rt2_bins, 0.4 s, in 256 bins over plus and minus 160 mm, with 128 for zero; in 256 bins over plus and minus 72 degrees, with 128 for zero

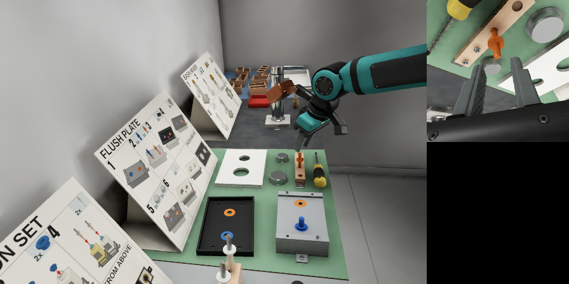R 438 -596 97, 21 -33 -92, 84 54 0, 29. Camera 772 186 552, -8 -89 -45, -98 15 -10

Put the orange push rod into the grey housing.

0 129 128 121 128 128 128 187
